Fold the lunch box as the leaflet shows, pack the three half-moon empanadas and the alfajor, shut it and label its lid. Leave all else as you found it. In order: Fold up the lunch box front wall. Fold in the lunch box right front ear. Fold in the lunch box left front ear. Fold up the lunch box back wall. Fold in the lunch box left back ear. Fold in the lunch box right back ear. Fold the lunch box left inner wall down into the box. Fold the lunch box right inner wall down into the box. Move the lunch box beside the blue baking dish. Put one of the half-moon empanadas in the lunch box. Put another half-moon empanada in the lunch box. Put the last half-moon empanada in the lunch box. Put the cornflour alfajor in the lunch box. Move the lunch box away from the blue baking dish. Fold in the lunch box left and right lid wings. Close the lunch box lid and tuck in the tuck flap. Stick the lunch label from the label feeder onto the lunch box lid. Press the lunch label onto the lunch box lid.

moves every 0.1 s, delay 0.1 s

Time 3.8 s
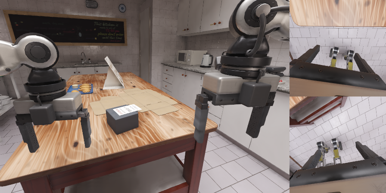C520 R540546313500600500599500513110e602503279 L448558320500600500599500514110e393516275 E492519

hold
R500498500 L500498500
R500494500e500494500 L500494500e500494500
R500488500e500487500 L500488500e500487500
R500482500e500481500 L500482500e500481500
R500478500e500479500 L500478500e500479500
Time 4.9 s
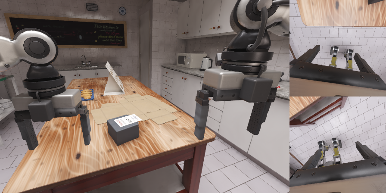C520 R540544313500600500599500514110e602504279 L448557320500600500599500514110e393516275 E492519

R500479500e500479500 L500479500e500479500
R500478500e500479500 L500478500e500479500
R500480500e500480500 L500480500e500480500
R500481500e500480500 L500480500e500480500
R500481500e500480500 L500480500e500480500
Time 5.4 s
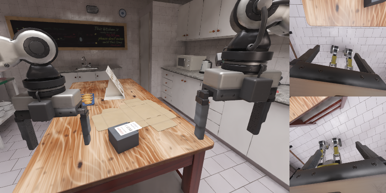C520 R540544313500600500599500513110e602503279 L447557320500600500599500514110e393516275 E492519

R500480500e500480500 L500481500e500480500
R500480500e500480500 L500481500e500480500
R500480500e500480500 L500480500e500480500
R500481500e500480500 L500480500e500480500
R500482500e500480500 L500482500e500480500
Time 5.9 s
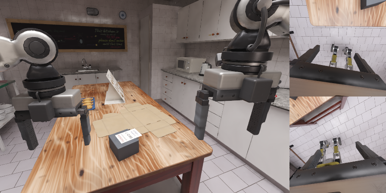C520 R540544313500600500599500513110e602503279 L447557320500600500599500514110e393516274 E492519

R500485500e501481501 L500485500e499482500
R500490500e501486501 L500490500e499487500
R500496500
hold
hold
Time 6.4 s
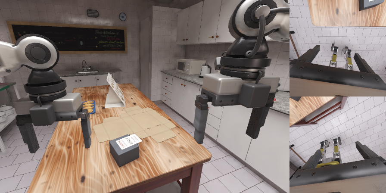C520 R540546313500600500599500513110e602503279 L448559320500600500599500514110e393516275 E492519

hold
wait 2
B502500496
B504500488
B507500480
L501500501 B510500472
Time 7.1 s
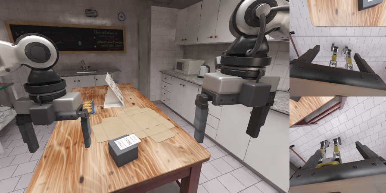C520 R540546313500600500599500513110e602503279 L448558320500600500599500514110e393516275 E492519

B513500465
R501500500 B515499458
B517499451
B520499444
B522499438
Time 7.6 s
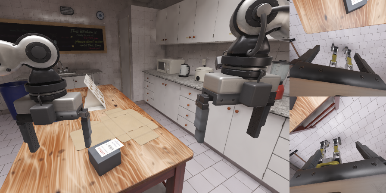C520 R540546313500600500599500513110e602503279 L448558320500600500599500514110e393516275 E492519

L501500501 B524498434
B525498429
R501500500 B527498425
B528498421
B529498419
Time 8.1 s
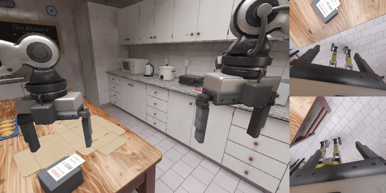C520 R540546313500600500599500513110e602503279 L448558321500600500599500514110e394516275 E492519

B529498417
B530498416
B530498416
B530498417
B529497418
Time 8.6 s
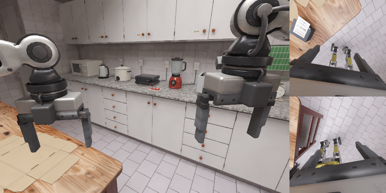C520 R540546312500600500599500513110e603503279 L448558321500600500599500514110e394516275 E492519

B529497419
B528498422
B526499425
B525499430
B523498434
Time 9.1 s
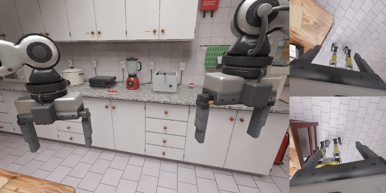C520 R540546312500600500599500513110e603503279 L448558321500600500599500514110e394516275 E492519

B521498440
B519499446
B517500452
L499500499 B515500459
R499500500 B512500466
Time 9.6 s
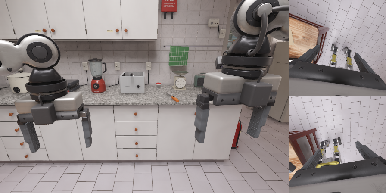C520 R540546313500600500599500513110e602503279 L448558321500600500599500514110e394516275 E492519

B510500474
L499499500 B507500481
B504500489
L499500499 B503500496
B508500500
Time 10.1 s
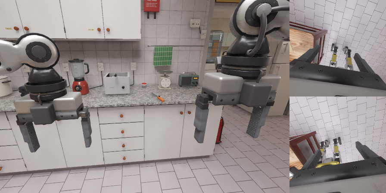C520 R540546313500600500599500513110e602503279 L448558320500600500599500514110e393516275 E492519

B520500501
B533500501
B544500501
B552500501
B559500501
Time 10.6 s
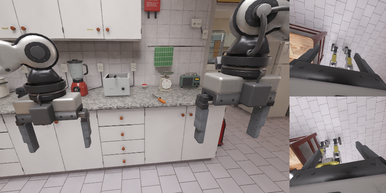C520 R540546313500600500599500513110e602503279 L448558320500600500599500514110e393516275 E492519

B564500501
B566500501
B565500501
B563500501
B558500501
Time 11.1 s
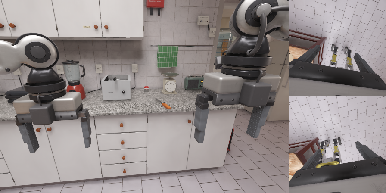C520 R540546313500600500599500513110e602503279 L448558320500600500599500514110e393516274 E492519

B552500500
B543500500
B532500501
B520500501
B509500500
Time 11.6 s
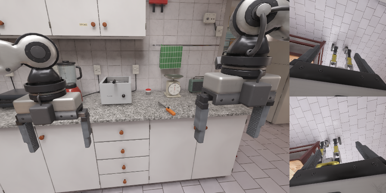C520 R540546312500600500599500513110e602503278 L448559320500600500599500514110e393516274 E492520

B504500503
B507500509
B514500516
B521500523
R499501502 B528501531
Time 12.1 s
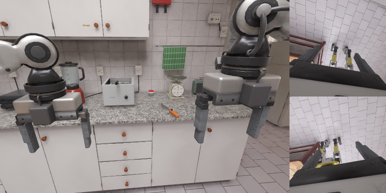C520 R540546313500600500599500513110e602503279 L448558320500600500599500514110e393516275 E492519

R499500501 L499500500 B533501538
B538501544
B543502549
B549503555
B553503561
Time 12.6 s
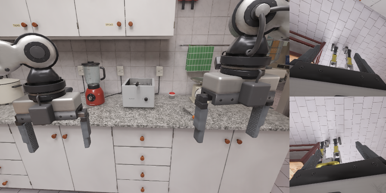C520 R539546313500600500599500513110e602503279 L447558320500600500599500514110e393516275 E492519

R498500501 B557503566
L499500500 B560504570
B564504573
B567505577
B569505580
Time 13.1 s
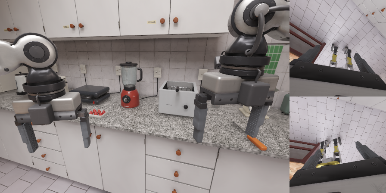C520 R539545313500600500599500513110e602503279 L447558320500600500599500514110e393516274 E492519

B571505582
B572505584
B574506585
B574506585
B574506585
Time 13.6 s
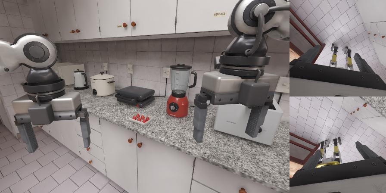C520 R539546313500600500599500513110e602503279 L447558320500600500599500514110e392516274 E492519

B573506584
B571506583
B569505581
B567505578
B565504575
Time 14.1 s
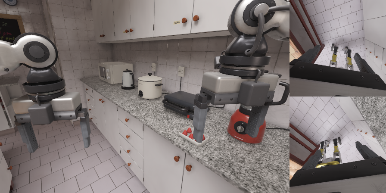C520 R539546313500600500599500513110e602503279 L447558320500600500599500514110e393516274 E492519

B562504571
B558503567
B554503562
B550503557
B545502552
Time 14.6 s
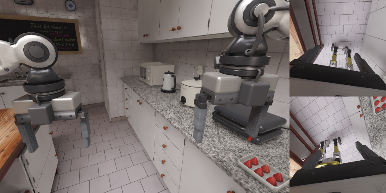C520 R539546313500600500599500513110e602503279 L447558320500600500599500514110e393516274 E492519

B539502546
R501500499 B534501539
L501500499 B528501532
L501500500 B522500526
B516500519
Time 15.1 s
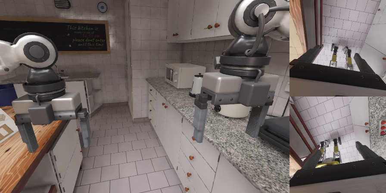C520 R539546313500600500599500513110e602503279 L447558320500600500599500514110e393516274 E492519

B510500512
R501500499
hold
hold
L501500500
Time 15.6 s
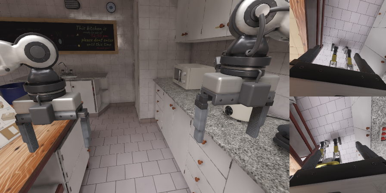C520 R540546313500600500599500513110e602503279 L447558320500600500599500514110e393516274 E492519

hold
hold
hold
hold
B505500505
B513500513
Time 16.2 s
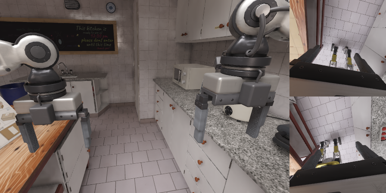C520 R540546313500600500599500513110e602503279 L448558320500600500599500514110e393516275 E492519

B523500522
B532501531
L499501501 B540502540
R499500501 B548502547
B555502553
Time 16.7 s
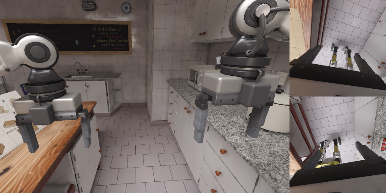C520 R539546313500600500599500513110e603503275 L447558320500600500599500514110e394516274 E492519

B560503559
R499501501 L499500500 B564504564
B567505567
L499500500 B569505569
B570504569
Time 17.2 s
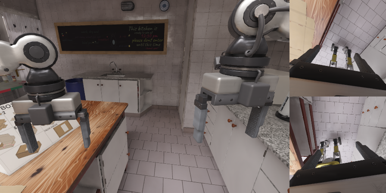C520 R539546313500600500599500513110e604503273 L447558320500600500599500514110e395516273 E492519

B569504568
B567504566
B564504563
B559503559
B553503553
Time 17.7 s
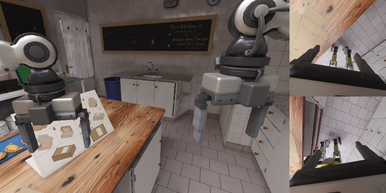C520 R539546313500600500599500513110e604503274 L447558320500600500599500514110e395516273 E492519

B547502547
B539502539
B531501531
L501499499 B522500522
R501499498 B513500512
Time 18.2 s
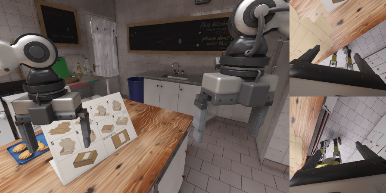C520 R539546313500600500599500513110e603503277 L447558320500600500599500514110e394516274 E492520

hold
L501500499
hold
hold
hold
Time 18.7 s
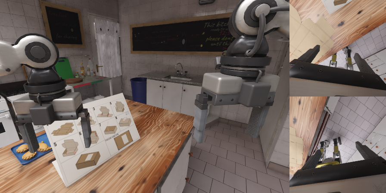C520 R539546313500600500599500513110e602503279 L448558320500600500599500514110e393516275 E492519

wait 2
B500500501
B500500507
B500500516
B500500526
R499500500 L499500500 B500500535
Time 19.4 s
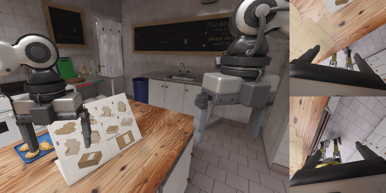C520 R539546313500600500599500513110e602503279 L448558320500600500599500514110e393516275 E492519

B500500544
R499500500 B500500552
L499500500 B500500560
B500500566
L499500499 B500500571
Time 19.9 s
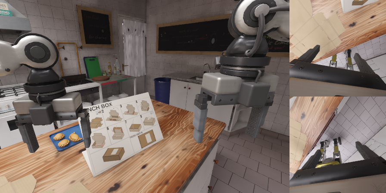C520 R539546313500600500599500513110e602503279 L447558320500600500599500514110e393516274 E492519

B500500575
R499500500 B500500579
B500500581
B500500582
B500500582
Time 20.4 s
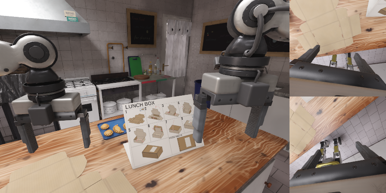C520 R539546313500600500599500513110e602503279 L447558320500600500599500514110e393516274 E492519

B500500580
B500500578
B500500574
B500500569
R501500500 B500500563
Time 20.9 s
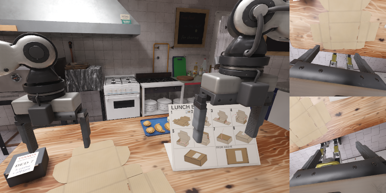C520 R539546313500600500599500513110e602503279 L447558320500600500599500514110e393516274 E492519

B500500557
B500500549
B500500541
L501500501 B500500532
B500500523
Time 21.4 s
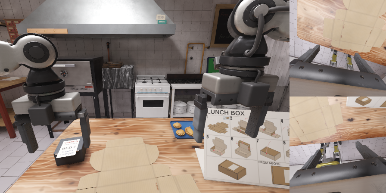C520 R539546313500600500599500513110e602503279 L447558320500600500599500514110e393516274 E492519

R501500500 B500500513
L501500500
hold
hold
hold
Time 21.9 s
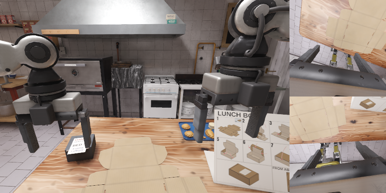C520 R539546313500600500599500513110e602503279 L448558320500600500599500514110e393516275 E492519

hold
E501506
E506527
E514559
E522589
E525604
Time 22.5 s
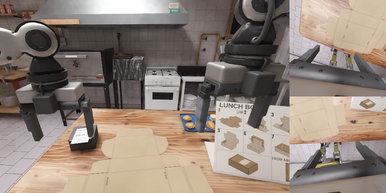C525 R541544312500600500599500511110e603501277 L449557321500600500599500512110e394514277 E494525

E524598
E517571
hold
hold
hold
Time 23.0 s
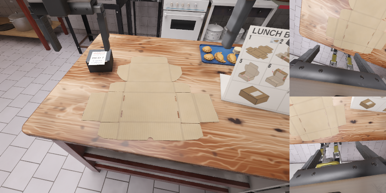C551 R550535309500600500600500500110e608493268 L460548329500600500600500501110e400506290 E500551

hold
hold
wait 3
L502501503501500499500
L504503506503501498500
L506505510505502498500
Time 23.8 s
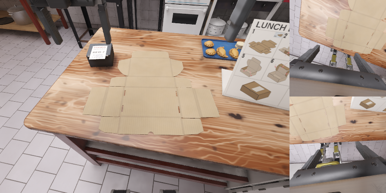C552 R550535309500600500600500500110e608492268 L461548330501600501600499500110e400505291 E500552

L509506515507502497500
L512507519509503496500
L515508523511504494500
L518508526513505493500
L520507529515506493500
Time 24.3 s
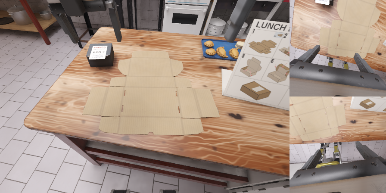C552 R550535309500600500600500500110e608492268 L467552340509598516599492494110e401508293 E500552

L523506531517508493500
L526503532519510492500
L530501533521511491500
L533498532523513490500
L535494530525515490500e503521507
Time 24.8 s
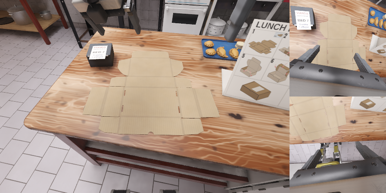C552 R550535309500600500600500500110e608492268 L481554357528585545595483473110e403514296 E500552

L538489525527516490500
L540486520528518490500
L541482513529520490500
L540477507532521491500
L536471501535522494500
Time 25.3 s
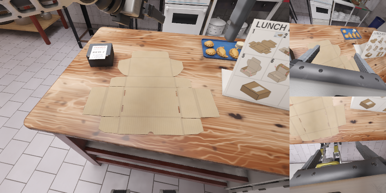C552 R550535309500600500600500500110e608492268 L501547367559549564577491437110e404524299 E500552

L529465496540523498500e501510501
L520460492545523503500e498502499
L512461487549522509500e495497497
L506466482552521514500e493489495
L504477476553522518500e492488494
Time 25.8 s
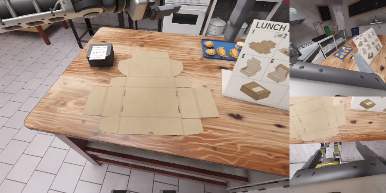C552 R550535309500600500600500500110e608492268 L513528364584504554543554428110e404528300 E500552

L504490471551524522500e494488495
L505504469549525523500e499490498
L508520468545525524500e505493502
L511532470541526523500e512497507
L511541473538527524500e515501509
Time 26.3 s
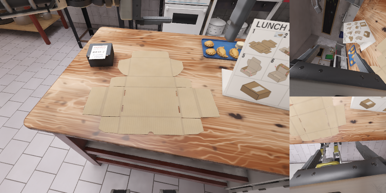C552 R550535309500600500600500500110e608492268 L516529348598511514489599497110e403522298 E500552

L508546477535527524500e520504512
L504550482532527524500e520506511
L498551488530526524500e520505510
L492550494527525524500e520505509
L487547499524524524500e520503508
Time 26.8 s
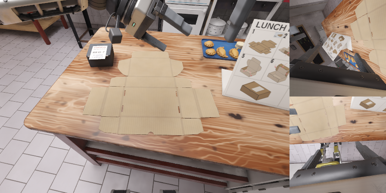C552 R550535309500600500600500500110e608492268 L518555338583554487466568565110e412524303 E500552

L483544504521523523500e521504508
L480540507519521523500e518505506
L478534510517519523500e517505505
L477528511515517522500e515504504
L477523512512515520500e515503504
